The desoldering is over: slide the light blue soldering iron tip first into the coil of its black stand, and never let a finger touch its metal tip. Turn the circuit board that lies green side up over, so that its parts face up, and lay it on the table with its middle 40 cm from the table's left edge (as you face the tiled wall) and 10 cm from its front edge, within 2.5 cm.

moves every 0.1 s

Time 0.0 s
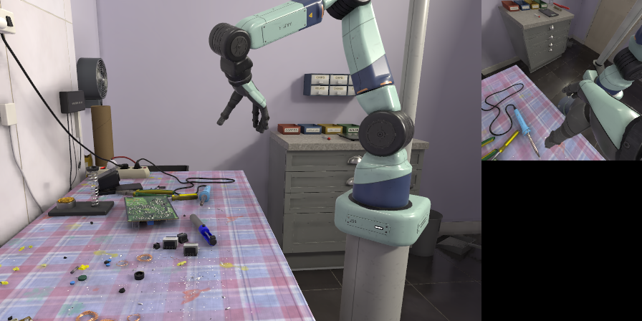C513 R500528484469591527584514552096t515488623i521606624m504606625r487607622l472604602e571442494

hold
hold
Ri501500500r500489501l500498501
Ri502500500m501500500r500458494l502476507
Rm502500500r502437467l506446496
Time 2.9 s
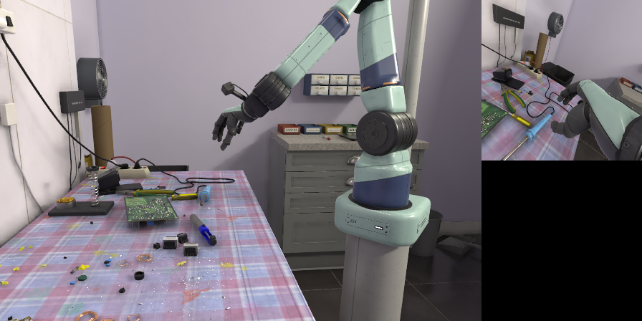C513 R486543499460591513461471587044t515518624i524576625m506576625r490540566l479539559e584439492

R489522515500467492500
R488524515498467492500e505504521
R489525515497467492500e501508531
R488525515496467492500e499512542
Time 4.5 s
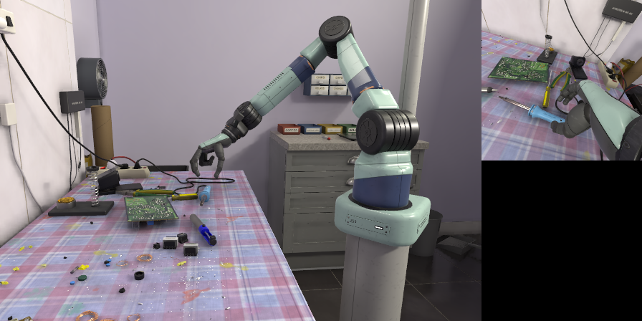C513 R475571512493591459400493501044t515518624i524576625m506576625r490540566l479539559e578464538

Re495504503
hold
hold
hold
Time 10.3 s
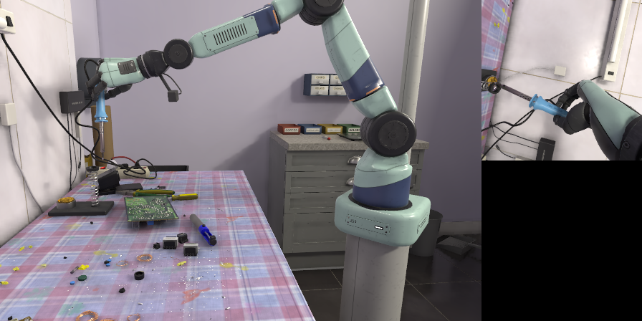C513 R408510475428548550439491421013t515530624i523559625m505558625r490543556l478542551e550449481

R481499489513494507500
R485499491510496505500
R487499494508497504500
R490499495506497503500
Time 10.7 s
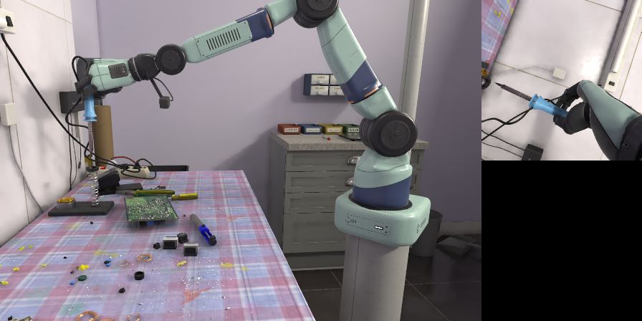C513 R402509473423538551443497418013t515530624i523559625m505558625r490543556l478542551e546452477

hold
hold
hold
hold
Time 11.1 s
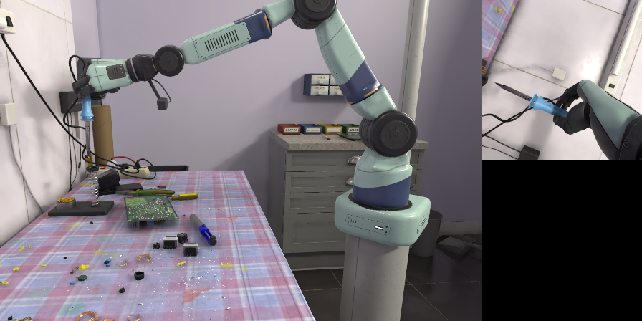C513 R401509472422536551445498417013t515530624i523559625m505558625r490543556l478542551e544453477

hold
hold
hold
hold
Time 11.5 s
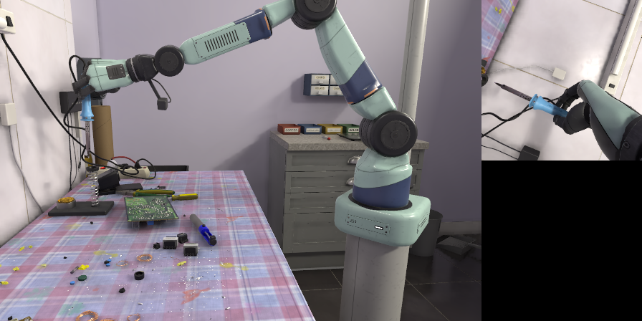C513 R401509472422536551445498417013t515530624i523559625m505558625r490543556l478542551e544453477

hold
R500510498503499499500
R501520497505498498500
R501531497
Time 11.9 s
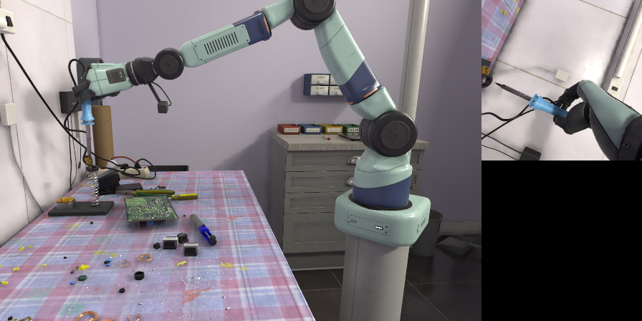C513 R401512472422535551446501416013t515530624i523559625m505558625r490543556l478542551e544453477

R501535498
R500537499
R500538500
R500538500
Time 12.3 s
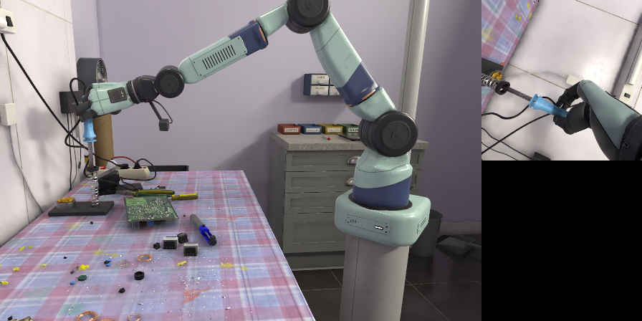C513 R402524471422535551446502416013t515530624i523559625m505558625r490543556l478542551e540456475

R500537500
R500533500501500500500e487511499
R500529500e488510500
R500522500e491508500
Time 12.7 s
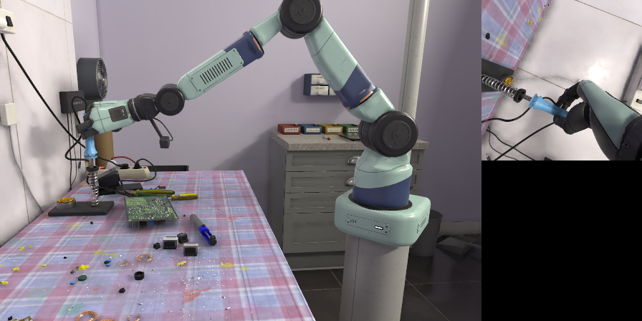C513 R402535471422535551446503416013t515530624i523559625m505558625r490543556l478542551e536459474

R500518500
R500514500
R500513500
R500509500
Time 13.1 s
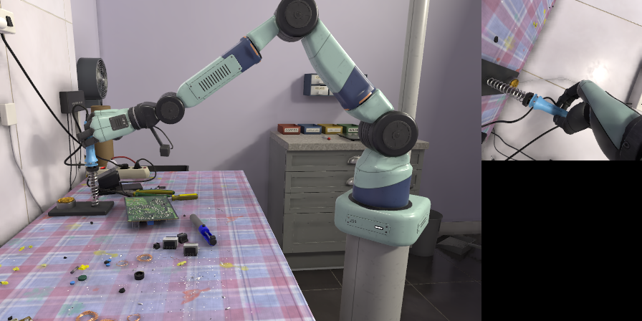C513 R401540471422535551446503416013t515530624i523559625m505558625r490543556l478542551e533461473

hold
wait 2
R500500500t503530488
Rt502522493i499491497m500491496r500499502l500499501
Rt501506498i501503499m501503499r500498506l501499503
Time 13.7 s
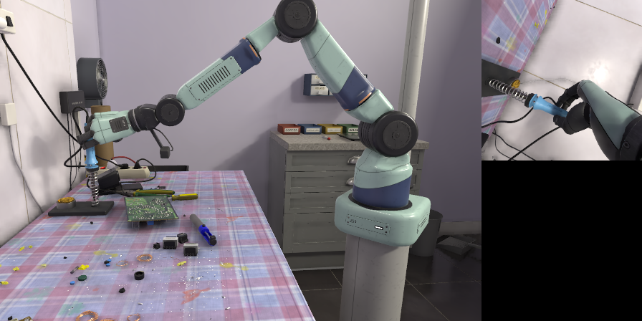C513 R401540471422535551446503416014t515530624i523559625m506558625r490543556l478542551e533462473

Rt500494500i501511500m501512500r500499506l501498507
Rt500492500i501511500m500512500r500498507l501498506
Rt500490501i500509501m500510500r500499505
Rt500495500i500503500m500503500r500499503l500500502
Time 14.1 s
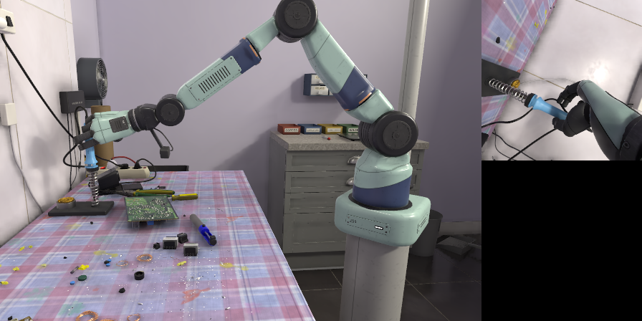C513 R401540471422535551446503416033t515523624i524571625m506571625r490540565l479539558e533462473

Rt500499500
Ri500499500r500500501l500500501
hold
hold
R512495492
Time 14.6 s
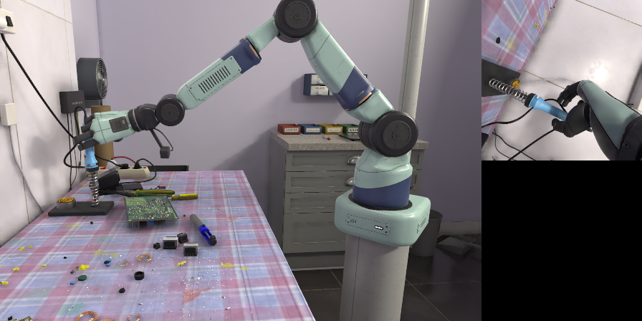C513 R401540471422535551446503416034t515522624i524571625m506571625r490540566l479539559e533462473

R524489483499500499500
R538483473498501498500
R544483471495502495500
R536489476489504489500
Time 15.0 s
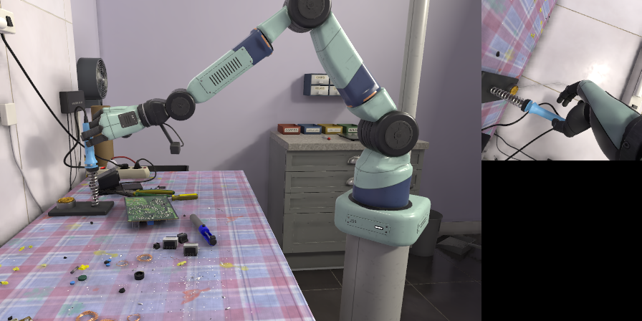C513 R411536465423537551446502416034t515522624i524571625m506571625r490540566l479539559e541455468

R523497486483506484500
R511505494479508480500
R506509498478509478500
R504514498482510475500
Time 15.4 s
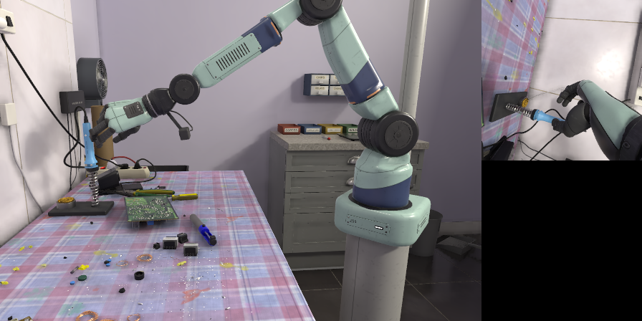C513 R418537461436561547439498420034t515522624i524571625m506571625r490540566l479539559e545452471

R504519497487512473500
R503525495493514471500
R503528495497516471500
R503530495499518472500
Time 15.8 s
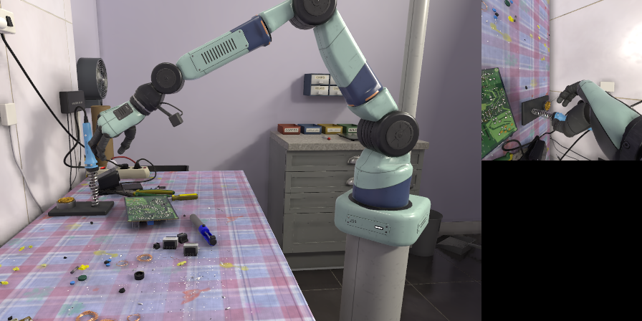C513 R420546460465581546430510430034t515522624i524571625m506571625r490540566l479539559e540456465

R504531496499520473500
R504533496497521474500
R503534497496522475500
R502534498494522477500
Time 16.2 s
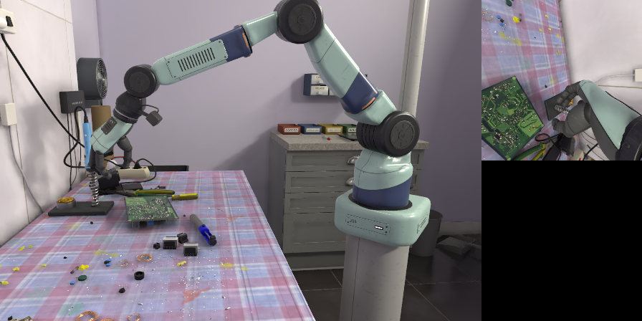C513 R422556459501588548421530446034t515522624i524571625m506571625r490540566l479539559e531467456

R502532499493522478500
R502528500493520481500
R501524500493517484500
R501518500494514487500
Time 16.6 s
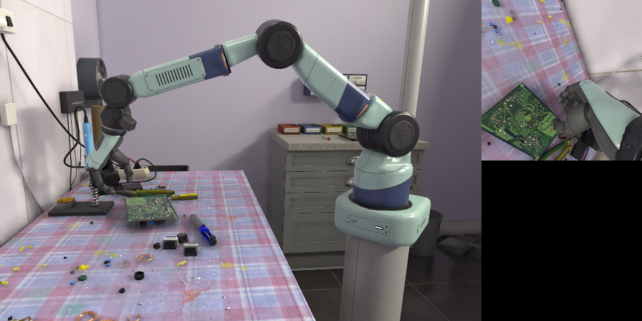C513 R424566458531587538419545462034t515522624i524571625m506571625r490540566l479539559e520480455

R501515501494511489500
R501511501495509492500
R500509501496507493500
R500506500
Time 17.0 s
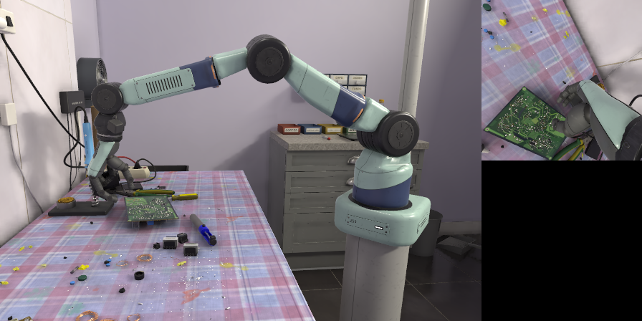C513 R425570458543585529420551468034t515522624i524571625m506571625r490540566l479539559e515487458

hold
hold
hold
hold
R499509500501500498500
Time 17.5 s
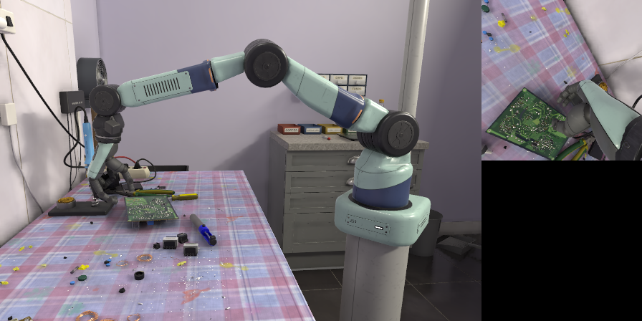C513 R425571458546584528421553469034t515522624i524571625m506571625r490540566l479539559e514489458

R499519500501500496500t500504500i500497500m500498500r500500499l500500499
R500527501502500494500t500499500i500499500m500500501r499500500l501500500
R502528501502500493500t500504499i500497499m500497499r500500499
R506522502503500492500t500499500i500501500m500499500r500500501l500500501
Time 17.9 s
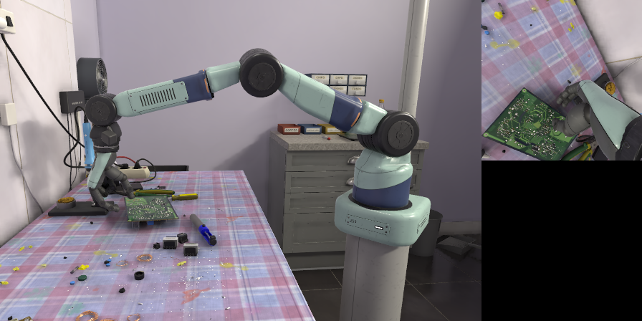C513 R425577458550581529424558470031t515524624i524569625m506570625r490540566l479539559e511495458

R510514504503500492500i500501500
R512506505504500491500t500499501
R512502504503500491500
R509501503503500492500r500500499
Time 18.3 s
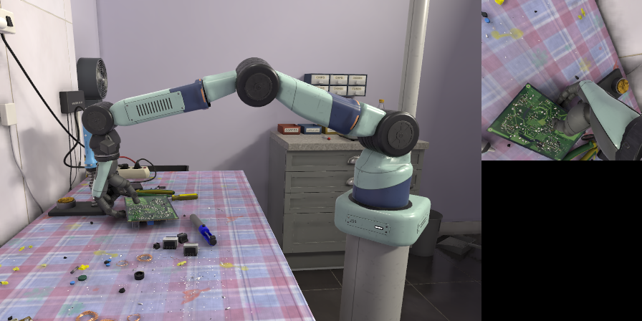C513 R429580460558575532430566472031t515524624i524570625m506570625r490540567l478539560e510500458

R507500503502500494500
R506500503502500495500
R505500502502500496500
R504500501
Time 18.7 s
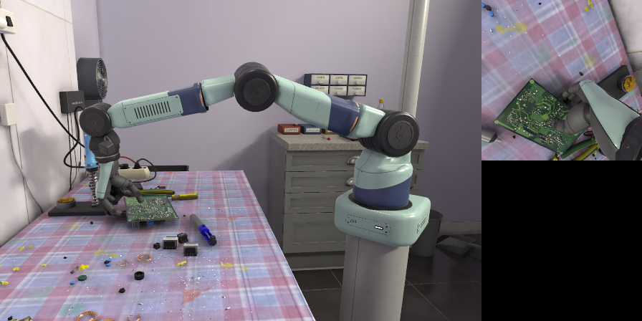C513 R431580461562571534434571474031t515524625i524570625m506570625r490540566l478539560e509503458

R503501500501500498500
R501500500
hold
hold
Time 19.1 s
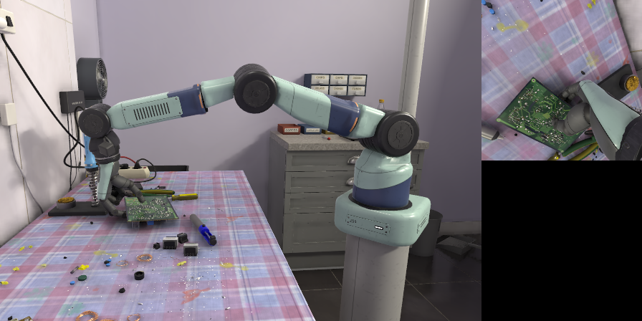C513 R432580461563569534435572475031t515524625i524570625m506570625r490540566l478539560e508504458

hold
Rt500506500i500496500m500495500
hold
Rt500506500i500496500m500495500
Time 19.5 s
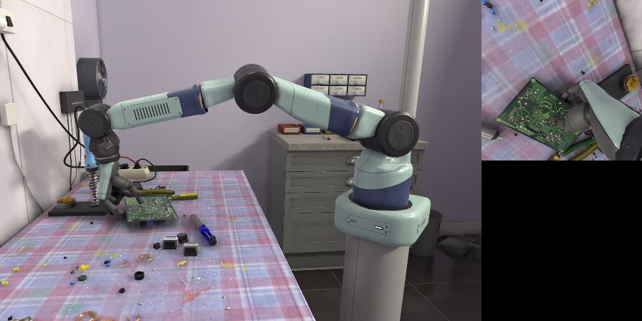C513 R432580461563569534435572475022t515529625i524566625m506565625r490540566l478539560e508504458

Rt500505500i500496500m500495500
Rt500504500i500496500m500495500
Rt500505500i500495500m500494500
Rt500505500i500495500m500494500
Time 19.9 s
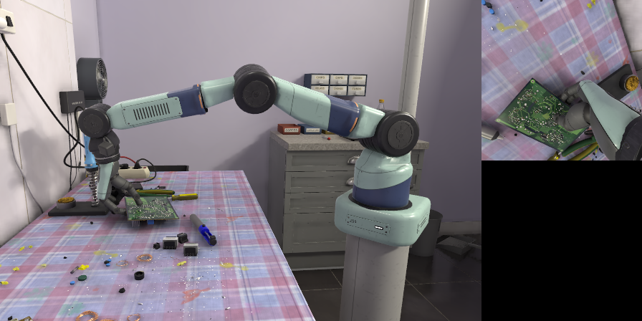C513 R432580461563569534435572475011t516534625i524562625m506559626r490540566l478539560e508504458

Rt499505500i500495500m500497500
Rt499505500i500501500m500500499
Rt500505500i500502500
Rt500502499i500498499m500498499
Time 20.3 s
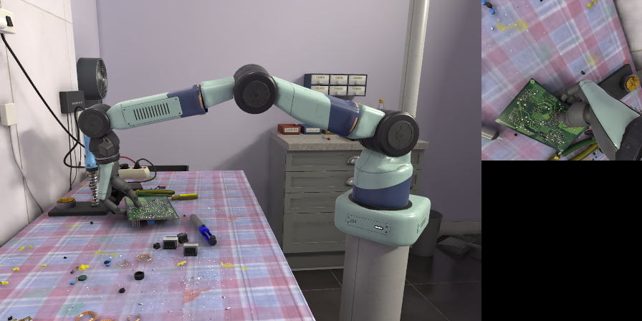C513 R432580461563569534435572475006t515540625i524561626m507559626r490540566l478539560e508504458

Rt501511495i499491498m499491497r500500499l501500498
Rt503522490i498486496m499486494r500500497
Rt504528485i497486494m499485492l501500497
R502493501498499501500t504528486i497488495m499487493r500500497
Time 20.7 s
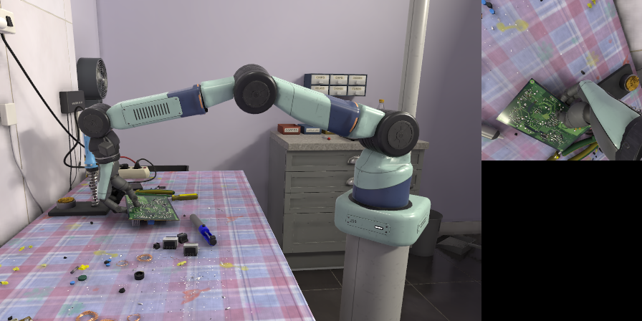C513 R432580461564569535435572475000t515542623i523555624m507555625r490540563l479539557e508504458

R506481502494496504500i498490496r500500497l501500497
R511468504490493509500r500500497
R517459506487491514500i498489496m499487493r500500497l500500498
R522453508485490519500t503525487r500501497l500500498
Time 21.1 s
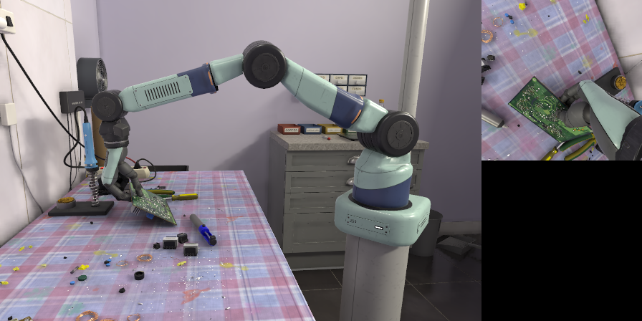C513 R435571462554578531431562463000t515544623i523555624m505554624r490540560l479539554e514489460

R526445509485490523500
R528442506484491525500r500501498l500501498e565417523
R532443500485493526500
R536456486484498525500
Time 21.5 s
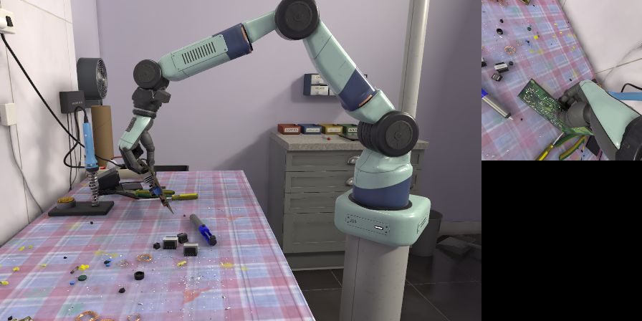C513 R443554464528594519423534447000t515543623i522555624m505553624r490541557l479540552e533462467

R541474467484505523500m500489495r499501499l500501499
R545491451485510520500
R547500441486513518500
R548503438488514518500t502526486r500502499l500501499
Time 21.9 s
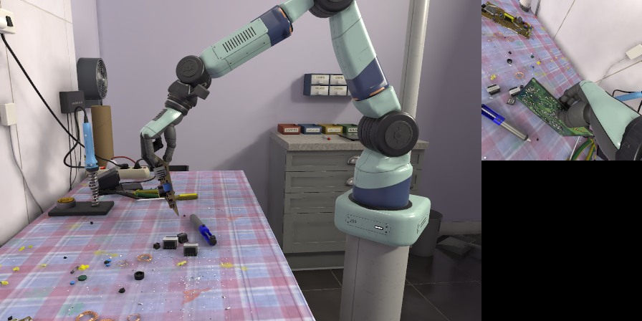C513 R456550448507600501413506451000t515543623i522555624m505553624r490542556l478541551e553447470

R548503437490514518500
R549502437492513518500
R549501437494511518500
R548501437496509518500
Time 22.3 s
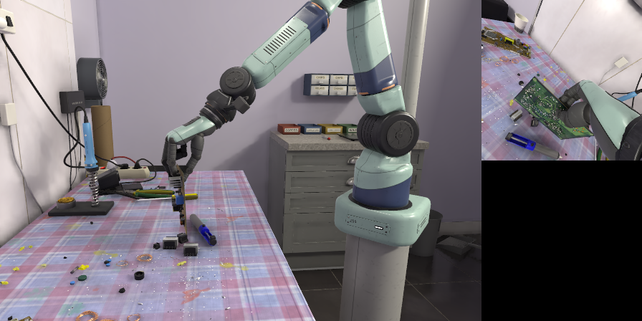C513 R471551427486599492408484464000t515544623i522555624m505553624r490543556l478542551e567441470

R548502435500507519500t501525487i499489495
R546504436502506519500e510499477
R545506439504505518500e501502474
R540507446505504516500
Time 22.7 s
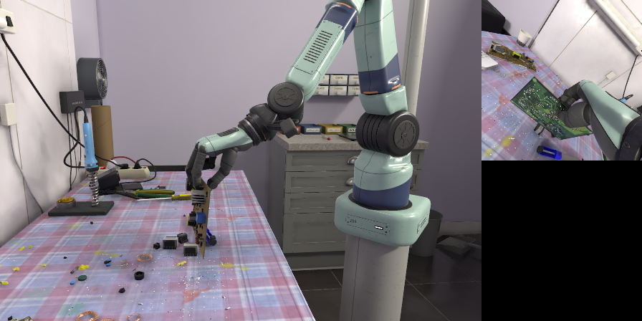C513 R485552407466594495411466470000t515543623i523555624m505553624r490543556l478542551e572440464

R536507452506503514500
R530506459506503513500
R524505467506502511500
R519503474506501510500
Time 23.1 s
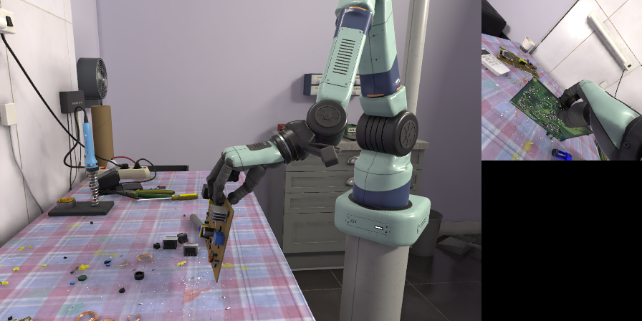C513 R494554395453588502415456470000t515543623i523555624m505554625r490543556l478542551e569443454

R514502480505501508500
R510502485504501506500
R506501491t500525487m500488493
hold
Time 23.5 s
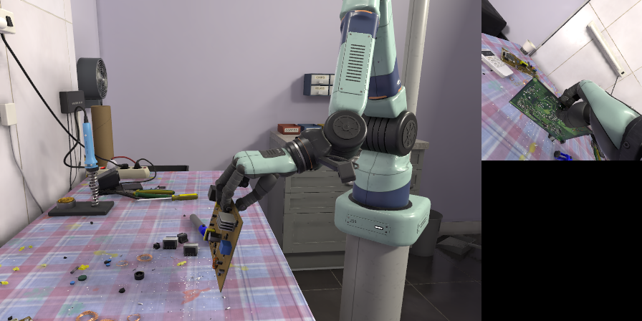C513 R497555390448585506418452469000t514543623i523555624m504553624r490543556l478542551e568445448

R501500499501500501500
hold
hold
R499504499498504501500t501523489i498490496
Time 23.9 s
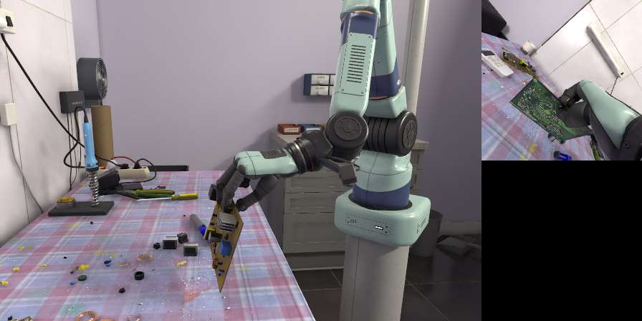C513 R497555390447585506418451469000t514543623i523555624m503553624r490543556l478542551e567445448

R498510497497508501500t500520491i498491497m502489494
R497516496496512502500t500519491i498492497m503490494
R498519496496513502500t499518492m502491495
R507522497496510505500t499517492i499493497m501492495
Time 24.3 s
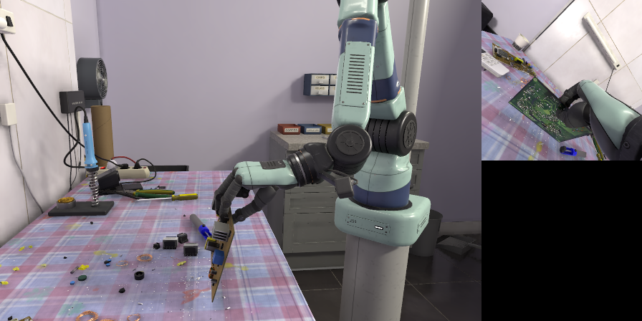C513 R497560389447584509416449481000t514543623i522555624m506554624r490543556l478542551e564449442

R519525499497506507500t499516493m499493496
R529528500498503509500i499494498
R533528501499501510500i499494498e489526463
R532530501500500510500
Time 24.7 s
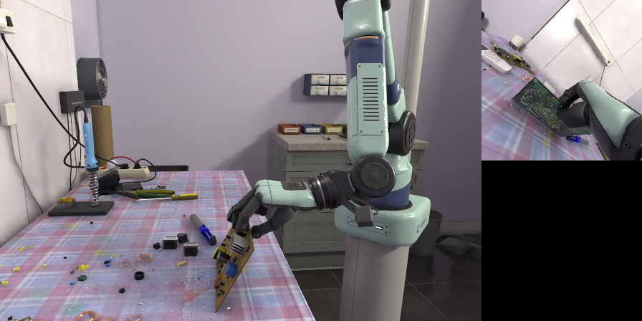C513 R505567389439579509421440486000t513544623i523556625m506554624r490543556l478542551e560455432

R526531501500500509500t499514494
R519528501500500507500
R514522501500500505500
R510518501500500504500
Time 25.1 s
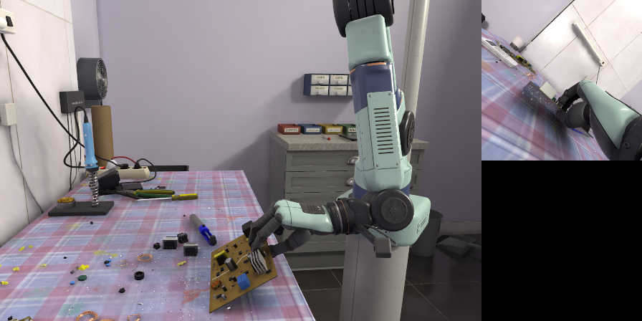C513 R511576390433574509426434486000t514542624i523556625m506554624r490543556l478542551e558464420

R507515500
R505511500
hold
hold
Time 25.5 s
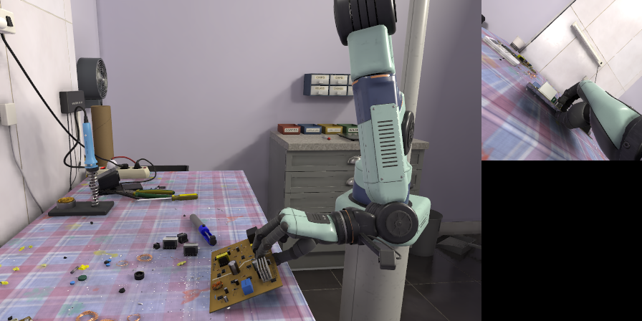C513 R513579390431572509428432486000t514541624i523556625m506555624r490543556l478542551e557469415

R500502500
hold
Rm500493497
Rt499508497i500497499m500496499
R499502500500500496500t500499500i500499500m500499500
R500502500500500495500t500498500i500502500m500502500
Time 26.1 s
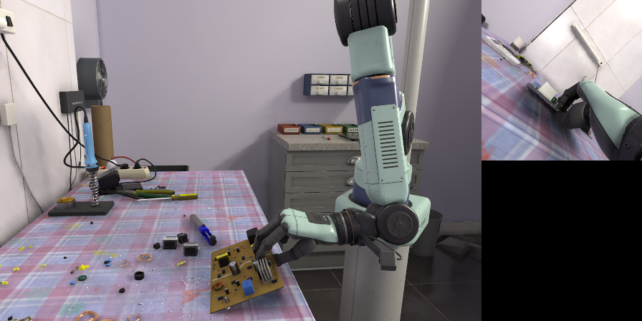C513 R513579390431572509428432486002t514539624i523556625m506555624r490543556l478542551e557469415

R500501500500500495500t500497500i500504500m500505500
R501501500501500495500t500490500i500511500m500511501r500499502l500499501
R500501500501500495500t501476500i500519500m500518501r500496504l501497503
R501501500500500495500t501475499m500517501r500499505l500499504
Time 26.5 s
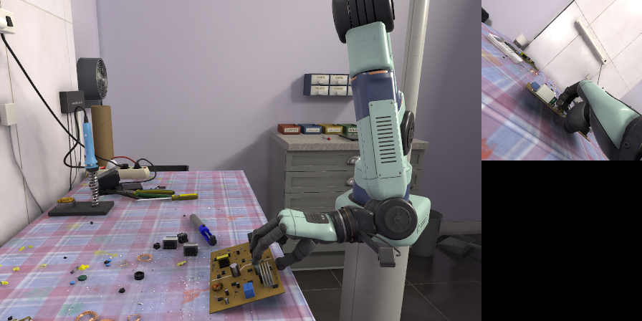C513 R513580390435576509424436486027t514525625i523568625m506567625r490541558l478541552e557467417

R501501500500500496500t501481498r500499503l501499503
R501500500500500497500t501490498r500501504l501499505
R502501500i501501501
R503501500t501495500r500501503l500500504
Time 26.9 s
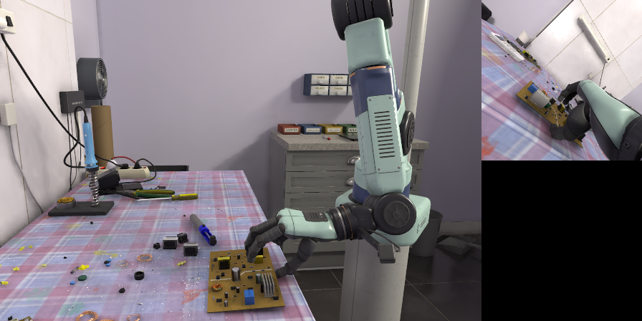C513 R513580390438578509422439486052t515510623i523577625m506577625r490541563l479539558e557466419

R504501500t500498500r500500502l500500502
R506501500t500499501
R508501501t500499501r500499501
R513500501r500499501
